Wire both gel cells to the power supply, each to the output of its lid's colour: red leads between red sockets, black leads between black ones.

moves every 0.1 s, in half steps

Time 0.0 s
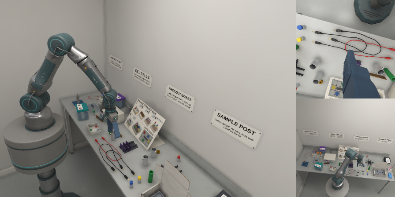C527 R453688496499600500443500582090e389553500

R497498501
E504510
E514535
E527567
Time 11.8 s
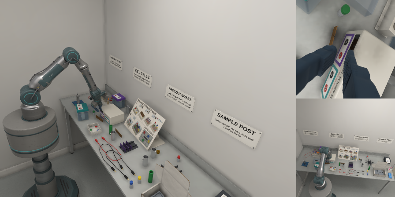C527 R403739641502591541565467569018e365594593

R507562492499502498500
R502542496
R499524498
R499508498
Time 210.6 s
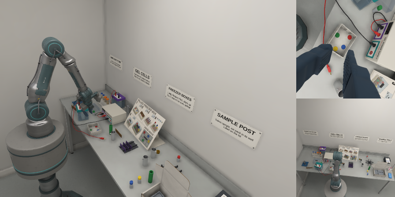C527 R396708580496591542565471570026e364564528

R497498500499500498500
R499494498499498496500
R502490496498492494500
R507482492497486490500
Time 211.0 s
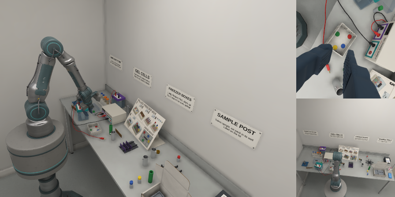C527 R397707580497591541563470572026e363564528

R510476490497480485500
R505474489493476483500
R499478487491472482500
R498496483488472482500
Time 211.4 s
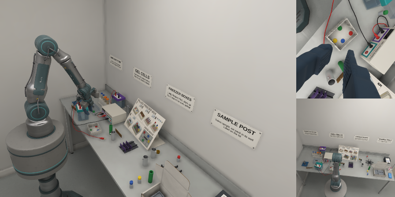C527 R398703577502593536542467584026e357562524

R499518478483478482500
R511544478479488480500
R525564480477496479500
R536576483478500478500
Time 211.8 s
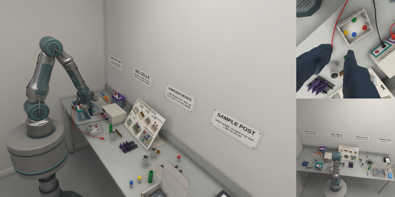C527 R402713573513597522530475592026e361564530

R543578485481504477500
R549580481482506472500
R552586478481502469500
R552590479483496470500
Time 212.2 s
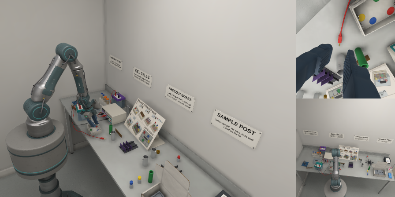C527 R413732570532594508527482595026e375575548

R550590485488490472500
R538582487492488477500
R522572491497488484500
R511554495500492492500
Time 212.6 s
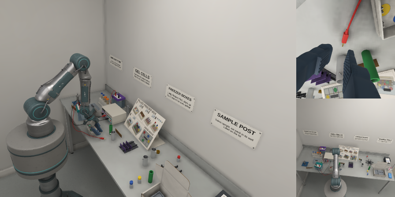C527 R420749568544590508517483597026e390594562

R503536497
R500518498
hold
hold
R499498496
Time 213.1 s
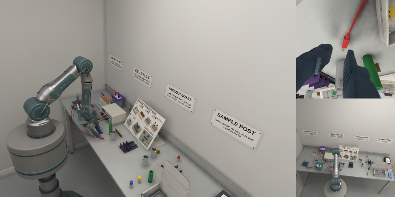C527 R420753568544589508516483597026e393600565

hold
R500502500
R501508504
R503518505500498500500
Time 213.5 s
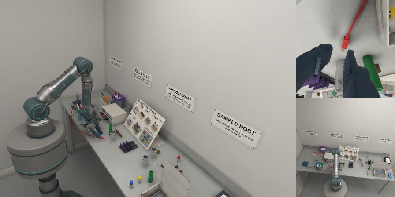C527 R420754568544589508516483597026e394601566

R504530507
R504534509
R502532508502500500500
R501526504
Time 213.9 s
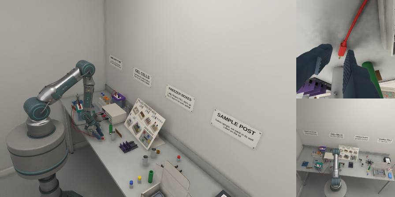C527 R421760570544589508515483597026e397608569

R500522500
R498516499
R500510498
R500504498
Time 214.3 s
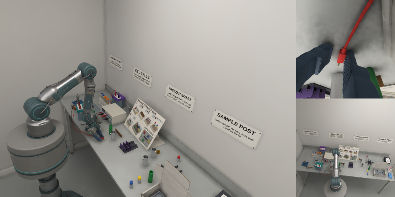C527 R421765570544589509515483597026e398612571

R500504498500500500474
hold
hold
hold
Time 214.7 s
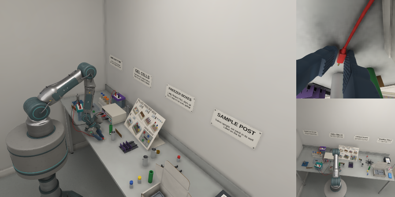C527 R421765570544589509515483597017e398612571

hold
hold
R500500500
R500494500
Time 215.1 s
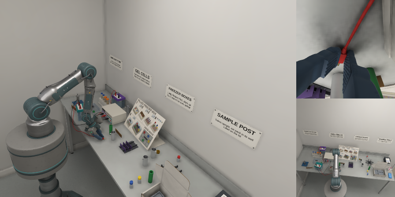C527 R421765570544589509516483597011e398612571

R500482500
R497464497
R497450497
R497442497
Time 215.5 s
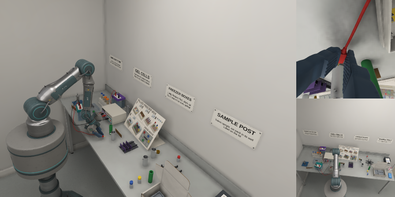C527 R421757570544589509515483597011e395605568

R500452498
R500474498
hold
hold
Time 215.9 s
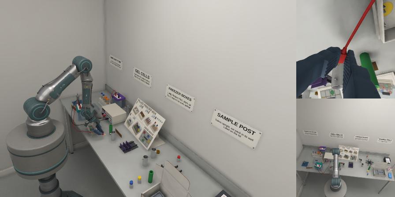C527 R422752570544589509516483597011e392599565

hold
R498498499
hold
R497498497
R499498496
hold
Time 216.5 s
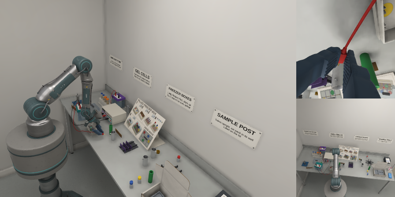C527 R421752570544589509515483597011e393599565

hold
hold
R495494505502496501500
R491490513502492501500
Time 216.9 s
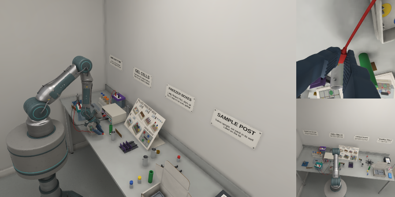C527 R421752571544589510514482597011e392599565

R487482522504486501500
R480476533507480503500
R472466546507474503500
R466460556509468503500
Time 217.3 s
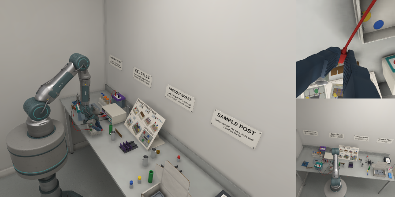C527 R417747578541589519501479598011e388594564

R462456560508464503500
R461456560508464502500
R461454561508464500500
R459454561508462501500
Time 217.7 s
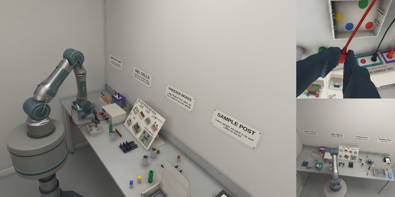C527 R408737593532588535473473592011e380587561

R459452563508462499500
R461454561507462497500
R467460559507464496500
R475468555505468498500
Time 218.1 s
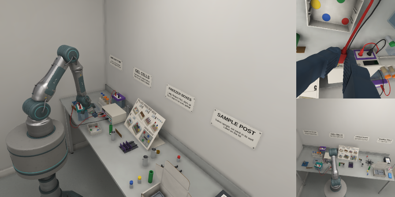C527 R401729606523586546448471580011e373581559

R494486550503474497500
R513506542499480497500
R535532532498488499500
R550548525497496501500
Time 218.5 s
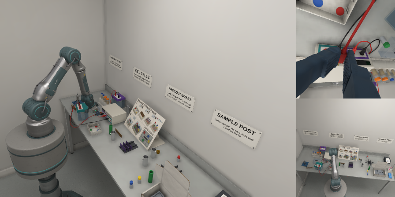C527 R404731614518586548439472574011e375584562

R554562515496500500500
R550566510
R538566507
R527564506
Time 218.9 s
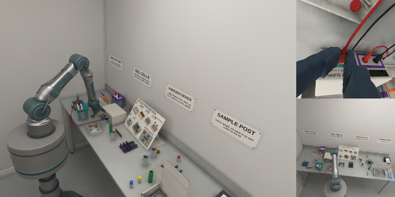C527 R415747618518587546438473574011e386597569

R517554504
R508542503
R503526499
R501516498
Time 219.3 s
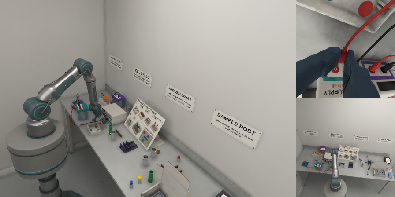C527 R417755619518587546439473574011e391606573

hold
hold
hold
hold
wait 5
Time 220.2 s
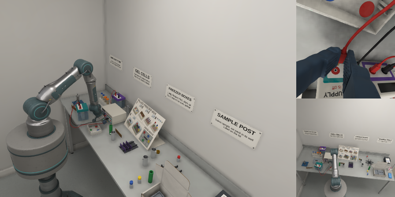C527 R417756619519587546439473574011e391607573

R507498504
R514500509501502498500
R520500513
R520498513501500498500
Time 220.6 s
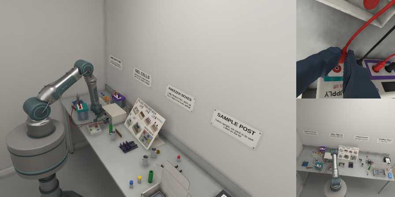C527 R420757621519586547439473575011e392608574

R519498512
R517498511
R518496513
R523496517
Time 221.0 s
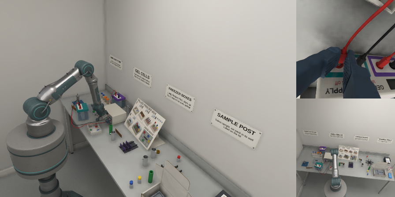C527 R423757624520586547439474574011e393609574

R520498513
R515498510
R515498510
hold
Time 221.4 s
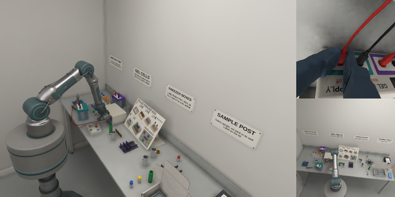C527 R426757625519587546439474574011e393610574

hold
R506498502
R503498499501502498510
R501498498501502498508
hold
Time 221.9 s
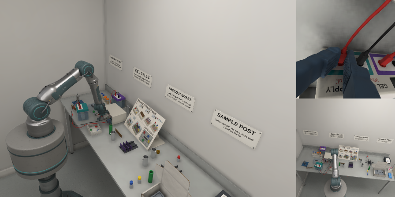C527 R426757626519587546439474575013e393610574

hold
R500498496501500498500
R499498497
R497496498
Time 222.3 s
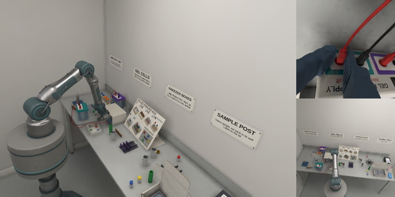C527 R426757626520586547439474575019e393610574

R496492495
R495484492
R492472486
R489462479
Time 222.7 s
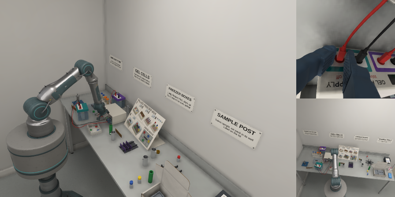C527 R425755625520586547439474575019e392607573

R489454476
R488452474
R490460478
R495474482
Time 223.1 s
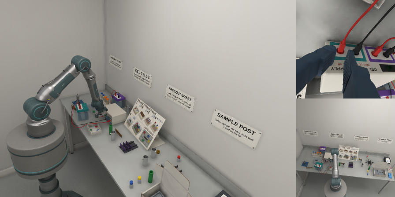C527 R423745620520586547439474575019e389598567

R496488491
hold
hold
R493494500498496499500
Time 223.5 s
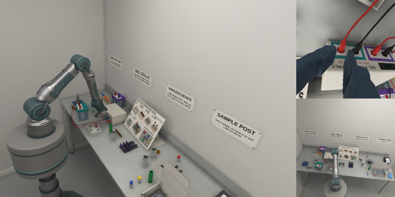C527 R423744619520586547439474575019e389597567

R488490504495492497500
R479482510492488495500
R471478514488482492500
R461472519484476491500
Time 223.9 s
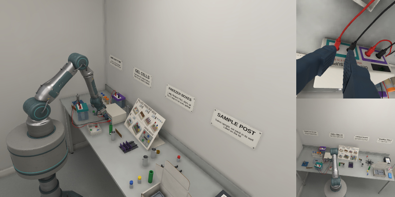C527 R419741621519588543431481570019e384594567

R457468521480472489500
R454468523481470488500
R454468524484470488500
R453468522483470488500
